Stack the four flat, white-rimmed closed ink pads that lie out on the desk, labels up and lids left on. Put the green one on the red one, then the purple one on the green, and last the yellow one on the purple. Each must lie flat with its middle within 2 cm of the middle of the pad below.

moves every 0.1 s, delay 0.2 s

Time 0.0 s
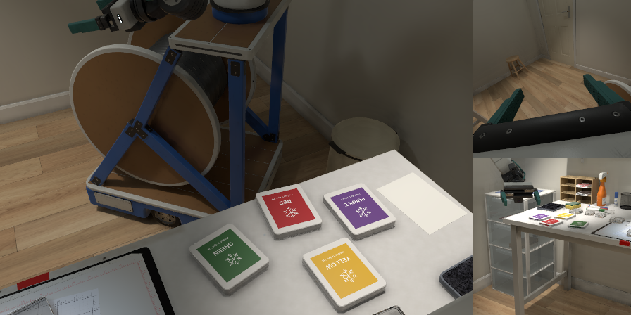C540 R419593479407526525525497597110

hold
R502501497500498499500
R505502492500495497500
R508504486501492495500
R510506481501489494500
R512507477502486493500
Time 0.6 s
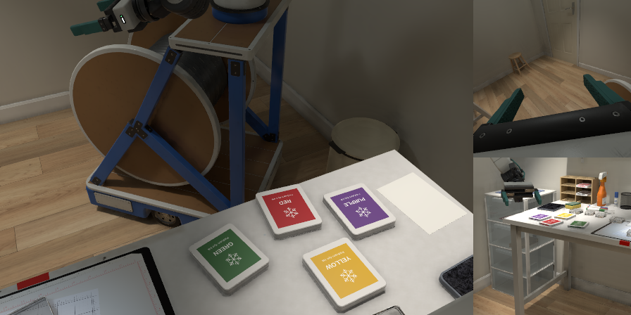C540 R420594477406529520520496598110

R515508475502485492500
R516508473502484492500
R516508472502484492500
R517508472503484492500
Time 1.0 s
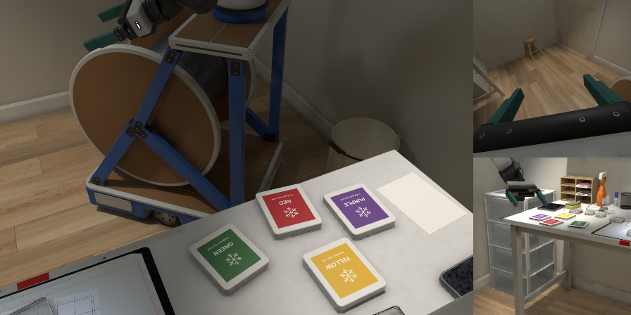C540 R426598466408539501498492600110

R517509472503483492500
R517509472503483493500
R517508473503484493500
R518508472503484493500
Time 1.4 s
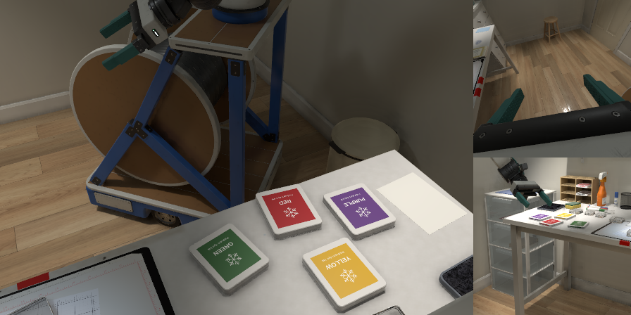C540 R434602453415550481472489595110

R518509472503483494500
R519509472503483494500
R519509472503483494500
R519509472503483494500
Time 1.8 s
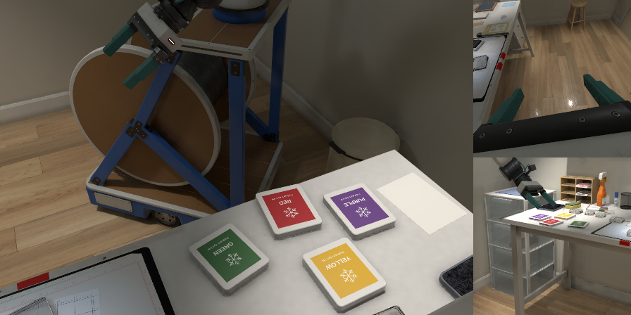C540 R442606441428559464448488584110

R519509472503483495500
R520509472503483495500
R520510473503483495500
R519509473503482496500
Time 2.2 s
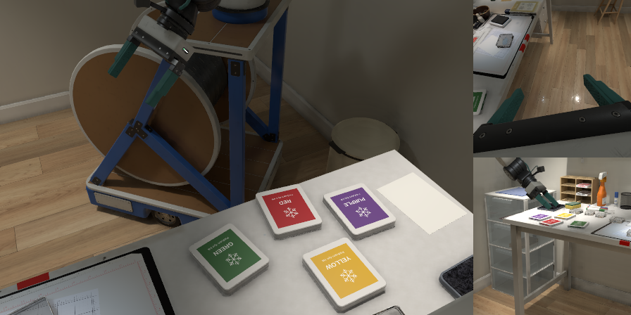C540 R451610428444566450427489567110

R519509473503482496500
R520509472502483496500
R520509472502483496500
R520510473502482496500
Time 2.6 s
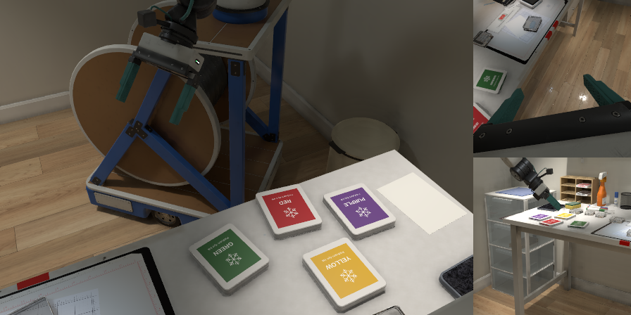C540 R460614416463572441411491545110

R519509474502482497500
R519509474502482497500
R519509473502482497500
R519509473501482498500
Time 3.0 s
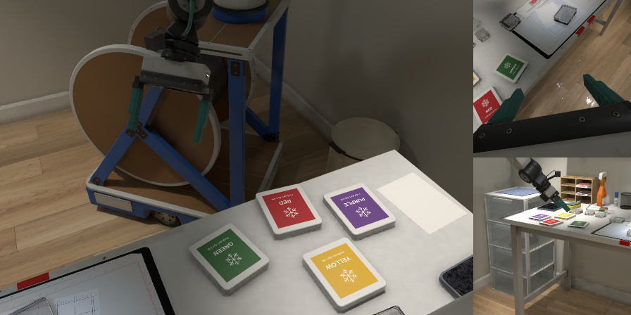C540 R470619402486576436401495515110

R520509473500483498500
R520509473500482498500
R519509474500482498500
R519510475500482498500
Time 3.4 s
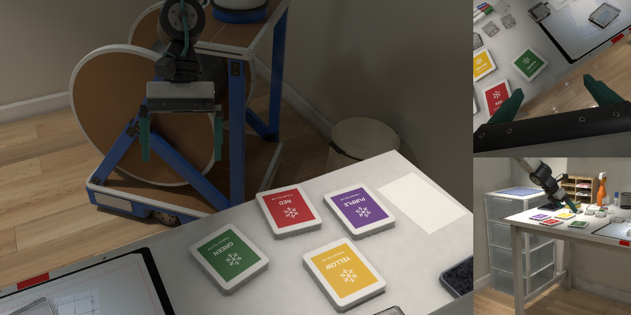C540 R478623392504577436400497491110

R519511475499482498500
R519512475499482498500
R519513476499482499500
R518514478498483499500
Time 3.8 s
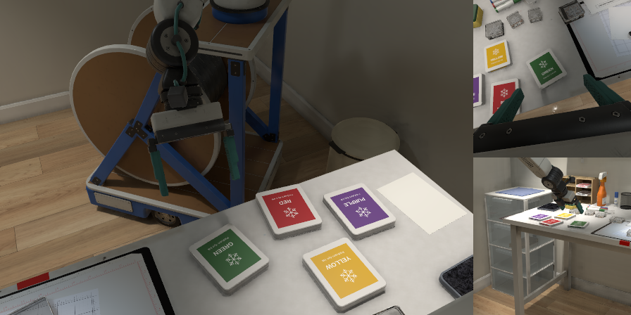C540 R486628381523576440407500464110

R516514480498485499500
R512515484499488499500
R508515489499492499500
R504511494499496500500
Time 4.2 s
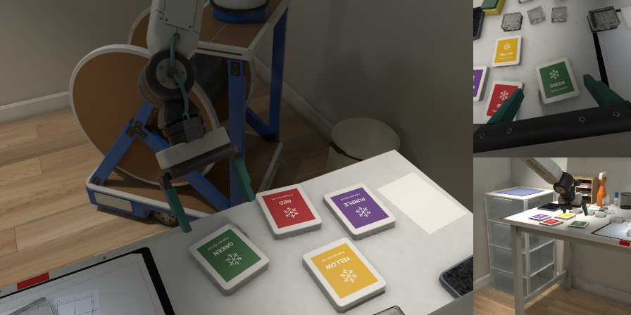C540 R494634371538575446419500442110

hold
R500500500500500500500
hold
hold
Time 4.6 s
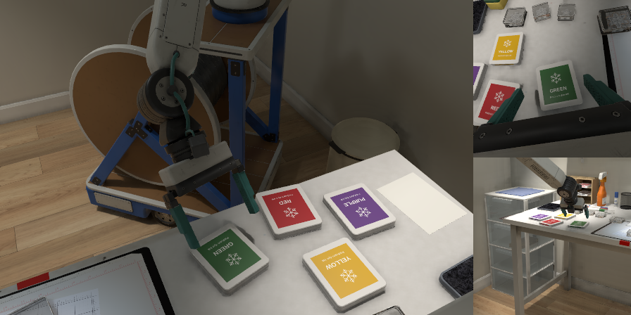C540 R496638369541575448422500437110

R499509498
R497522494500499500500
R499526492
R504519492
R507512492
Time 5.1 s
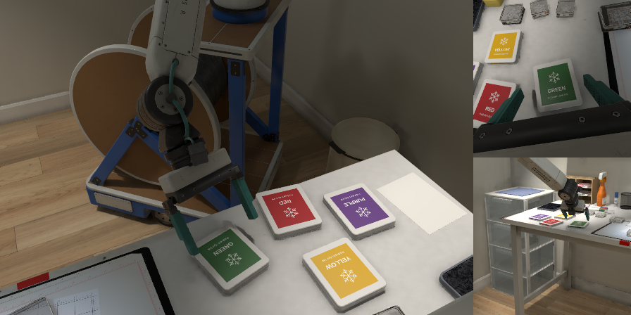C540 R495643368542575449422500437110

R506510493500500500478
R504507495
hold
R500501500
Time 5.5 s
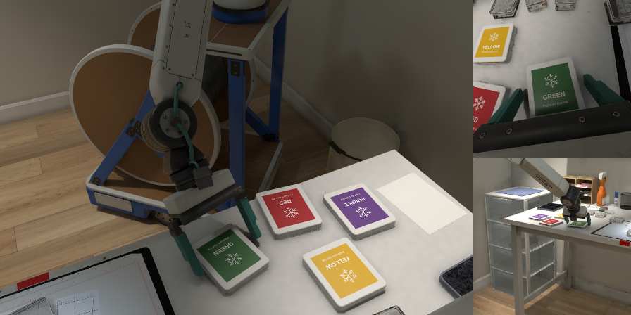C540 R497650364542575449423500437110

R500500500
hold
R500500500500500500495
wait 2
R500491500
R501481501
R507474507500503500500
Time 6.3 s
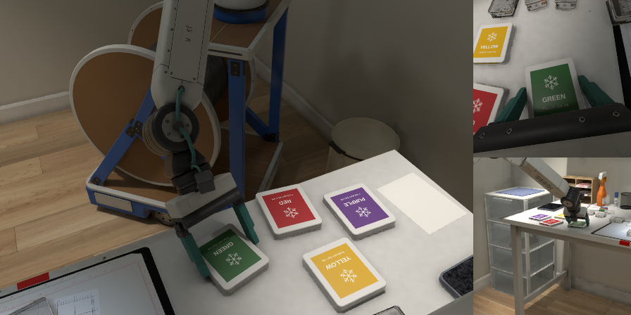C540 R498651364542575449423500437092

R516474515500506500500
R524479523500509500500
R529487529500512500500
R531493532500512500500
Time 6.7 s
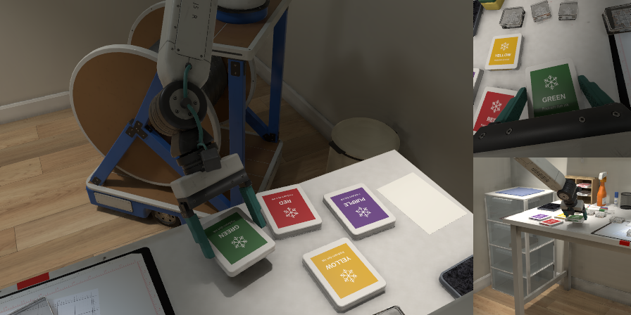C540 R501641367540575447420500440092

R531497532500512500500
R527501528500511500500
R523503524500509500500
R517505519501507500500
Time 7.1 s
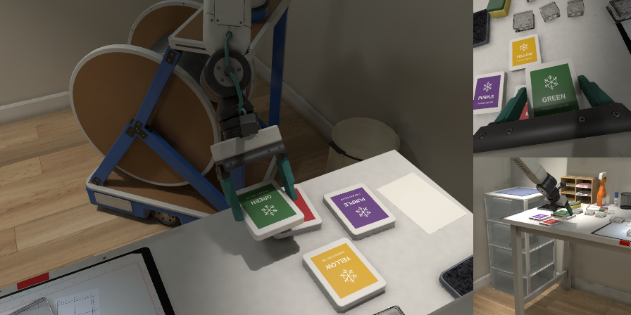C540 R515637380529574440410500456092

R513506514501505500500
R508506509500503500500
R505506505500502500500
R502504502
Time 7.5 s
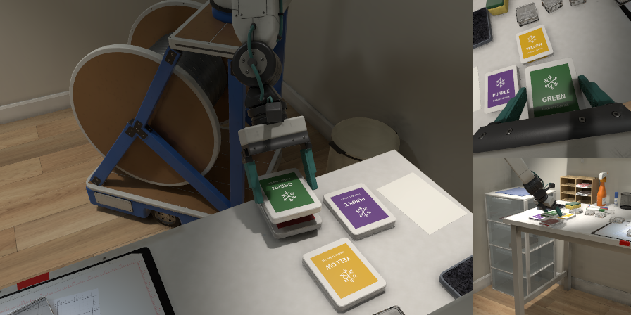C540 R523639389522575438406500467092

hold
hold
R500507500
R500515500
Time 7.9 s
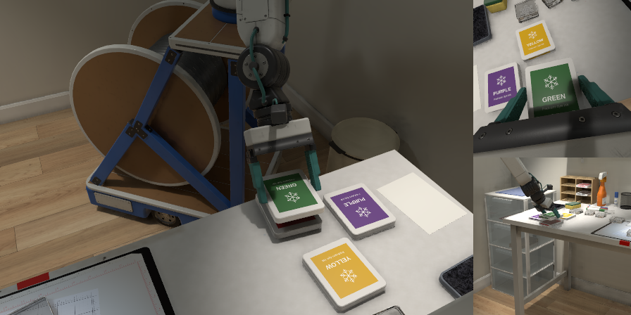C540 R524641390521575437405500469092

R500514499
R500507500
R500504501
R500502500
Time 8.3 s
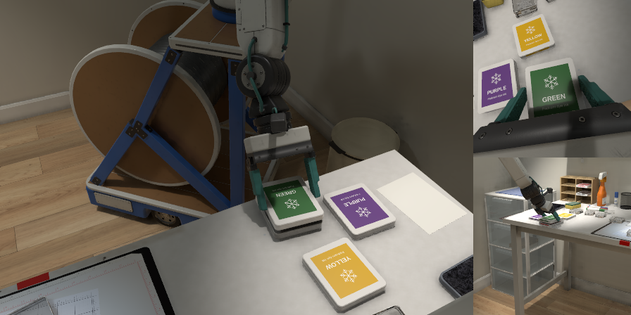C540 R524646390521575437405500469092

R500501500
hold
hold
hold
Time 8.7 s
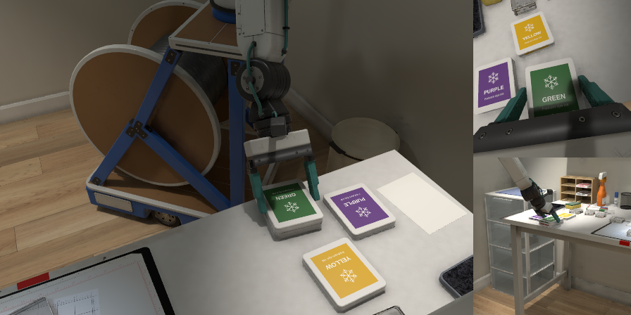C540 R524647390521575437405500469092

R500500500500500500517
hold
hold
hold
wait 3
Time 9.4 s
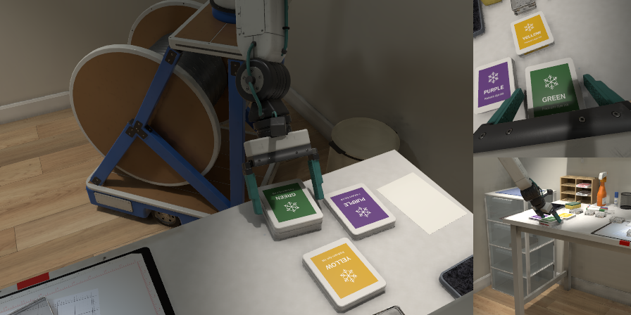C540 R524647390521575437405500469109

hold
R500489500
R503479501
R515476504499499500500
R530479506498497499500
R543487509498496499500
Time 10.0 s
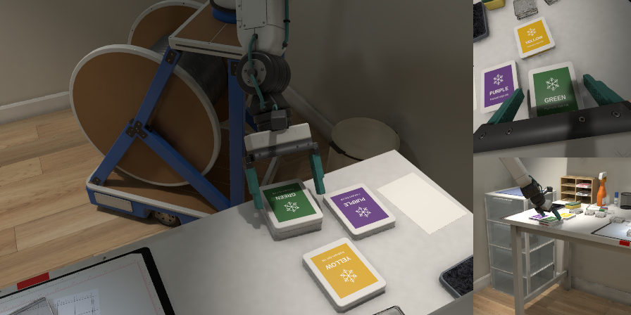C540 R525642390521575437405500469109

R548497510499496500500
R546507509499497499500
R539513508498497499500
R526517506
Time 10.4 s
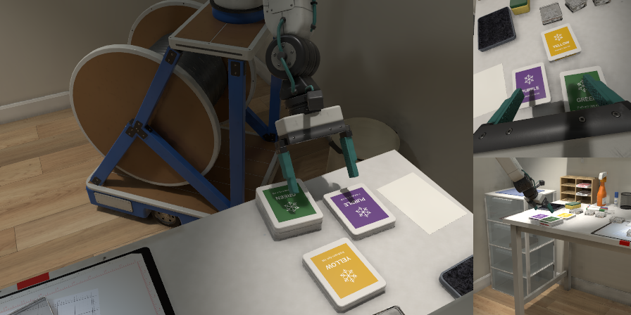C540 R542637394524573437407500464109

R513516503
R505510501500499500500
hold
hold
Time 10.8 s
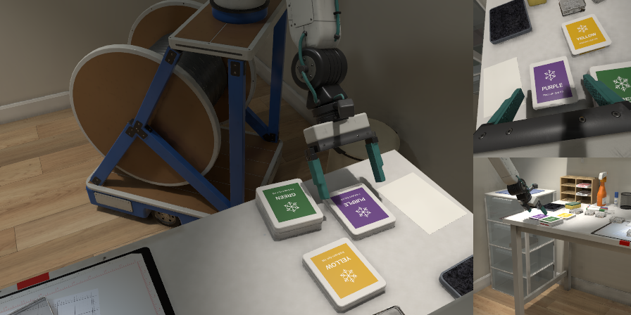C540 R554644396526572436408500462109

hold
R503508493
R506516485
R506516486
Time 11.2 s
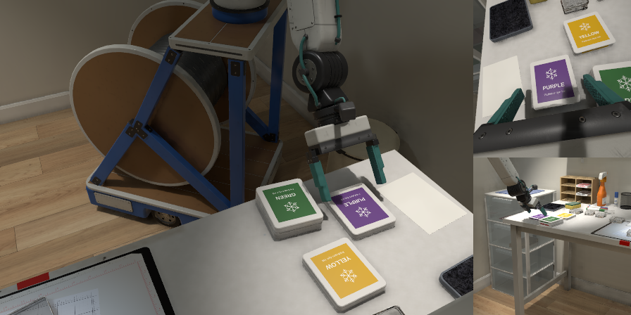C540 R554644396527572436408500461109

R504509491500499499478
R502505495
hold
hold
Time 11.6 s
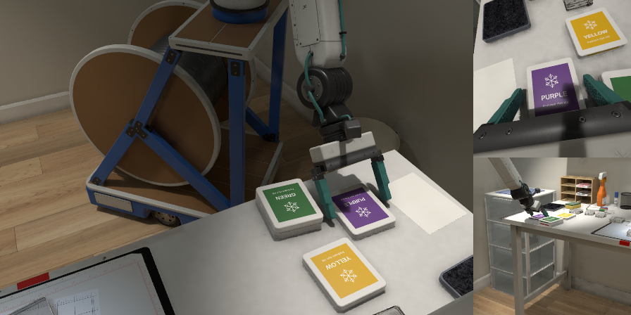C540 R557650391528572437408500460109

hold
hold
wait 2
R500491500
R499481500
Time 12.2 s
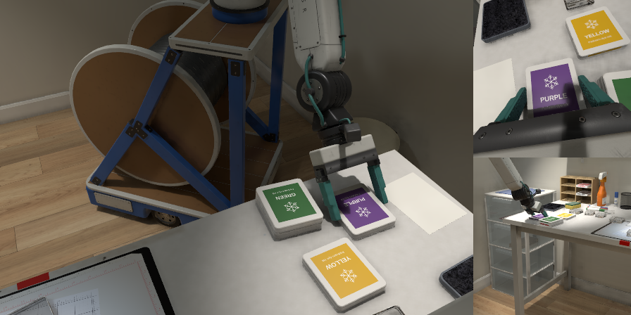C540 R557651390528572437408500460092

R495473500500501500500
R488470500
R475472500500502500500
R464480501500503500500
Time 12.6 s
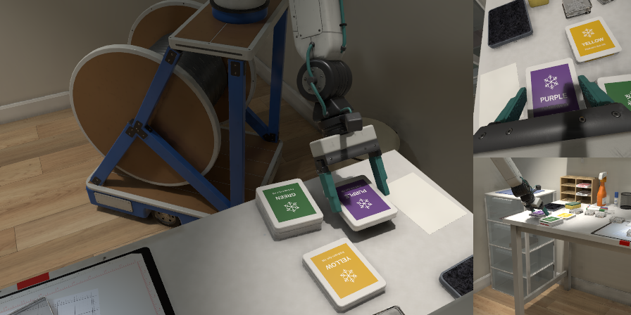C540 R556643390528572436408500461092

R458488500500503500500
R456494500500503501500
R459500500500504500500
R465504500500504500500
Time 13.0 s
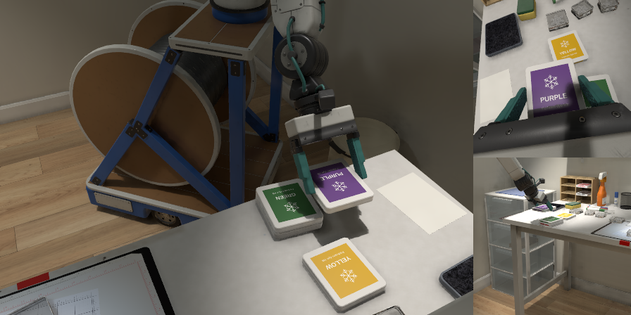C540 R541634390525572435407501464092

R474508499
R484509500
R493506500
R498501500500501500500
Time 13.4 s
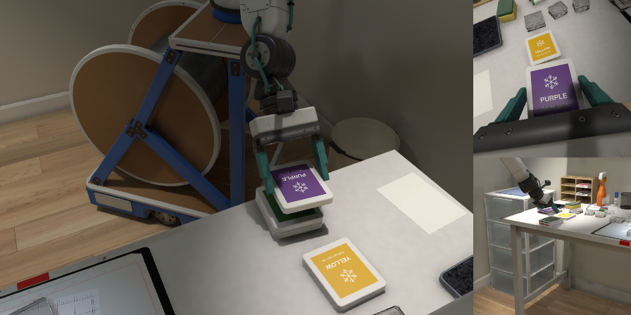C540 R526636390522572434405500468092

hold
hold
R500508500
R500515500
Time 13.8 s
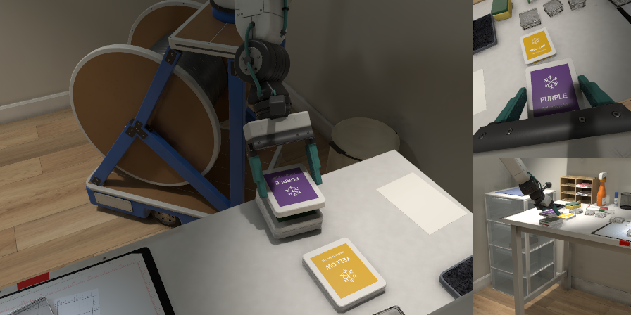C540 R524637390522572434405500469092

R500514500
R500508500
R500505500
hold
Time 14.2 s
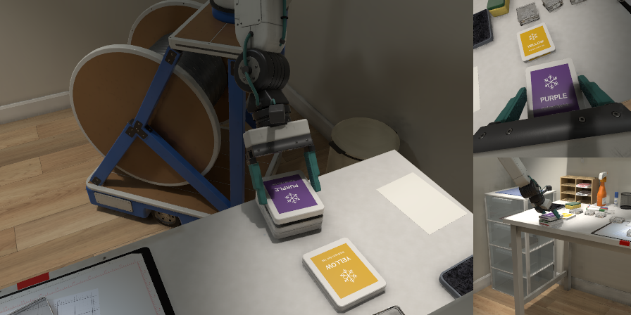C540 R524642390522572434405500469092

R500501500
hold
hold
hold
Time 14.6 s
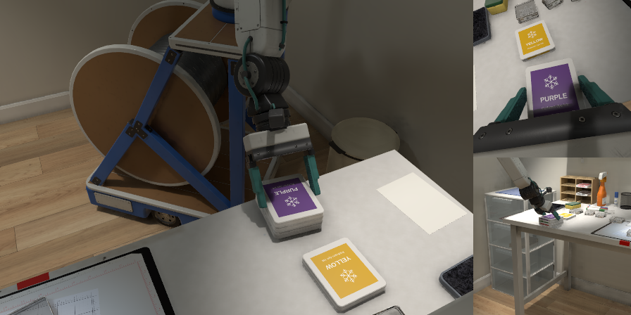C540 R524644390522572434405500469092

R500500501500500500517
hold
hold
hold
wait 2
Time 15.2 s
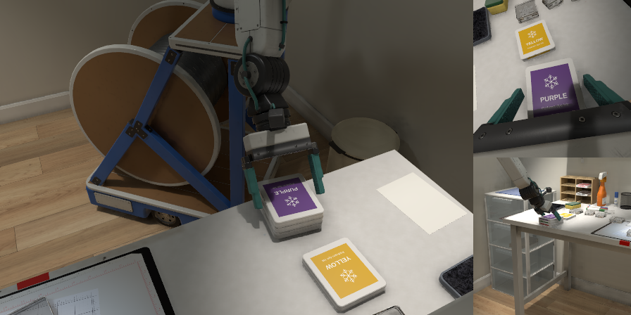C540 R524644390522572434405500469109

R501492497
R504485493500499500500
R508486486500498500500
R512492479501497501500
R515496476501496501500
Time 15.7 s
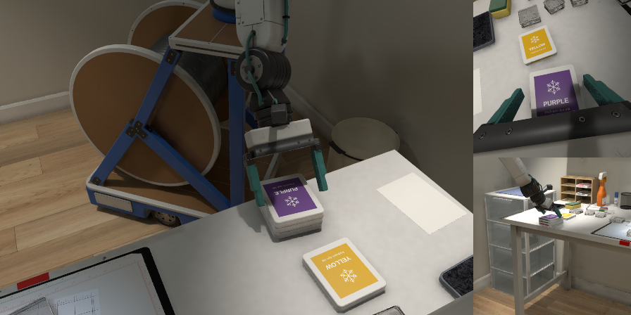C540 R525640388522572434405500468109

R516498474501496500500
R516501473501496500500
R516502472501496500500
R517504470501496500500
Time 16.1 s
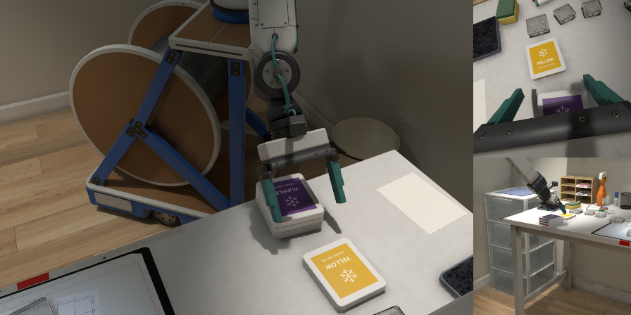C540 R532638377526573437407500463109

R517508471500496500500
R514511478500497501500
R509511485500498500500
R504507492500499500500
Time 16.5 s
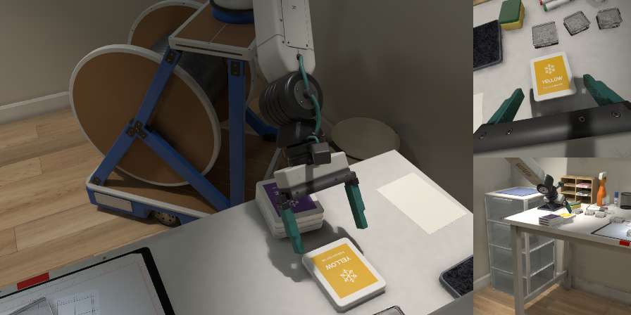C540 R539641364529574439410500457109

R501503498
hold
hold
R503508493
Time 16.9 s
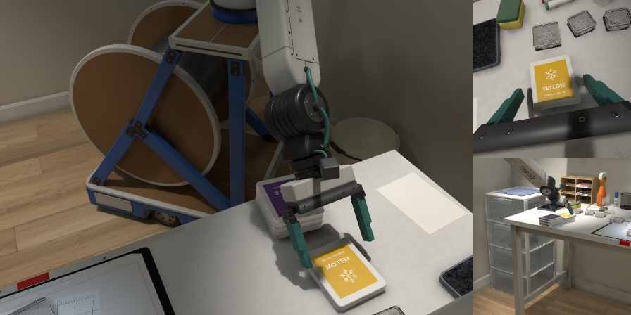C540 R541644361529575440410500456109

R507516487
R507516488
R504509491500500500478
R502505495
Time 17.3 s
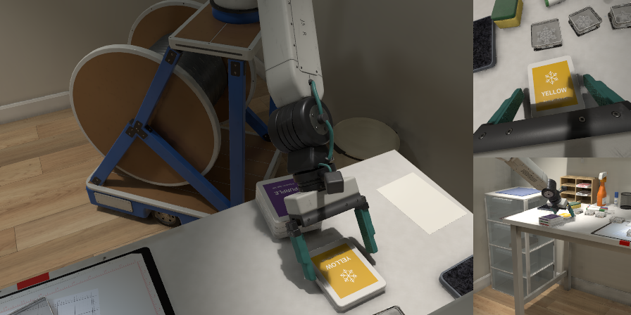C540 R543649358529575440410500456109

R501501498
hold
hold
hold
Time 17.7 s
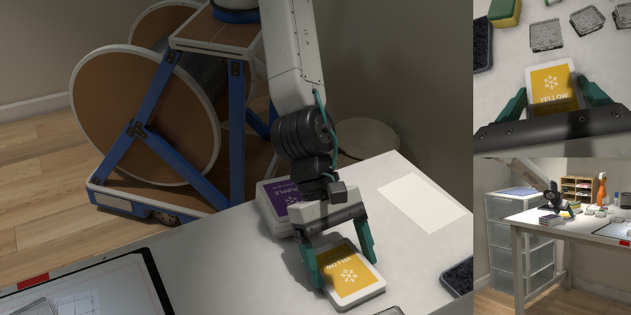C540 R544650356529575440410500456092

hold
R500490500
R500479501
R497468505
R493464512500501500500
R486467525500503500500
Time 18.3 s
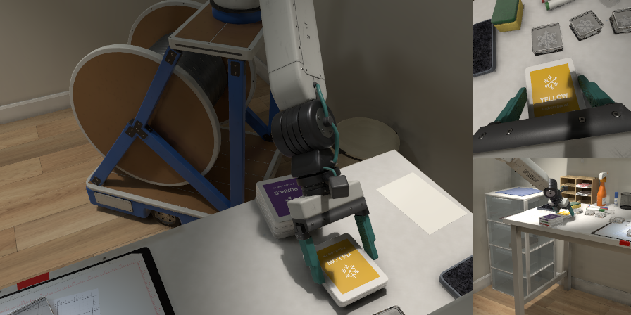C540 R544646356529575440410500456092

R479476536500504500500
R476484541500505500500
R476492542500505500500
R478498538500505500500
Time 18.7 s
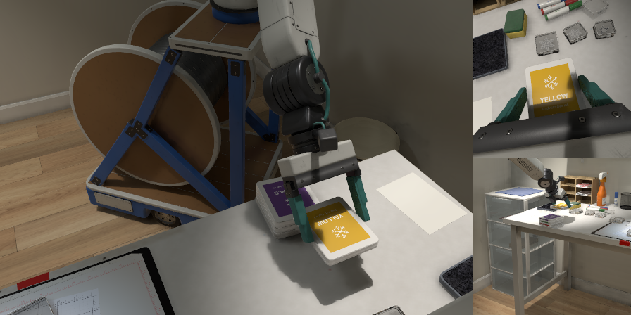C540 R538632366527574439409500459092

R480502534501504500500
R484505528501503500500
R488506521500502500500
R492508514500502500500
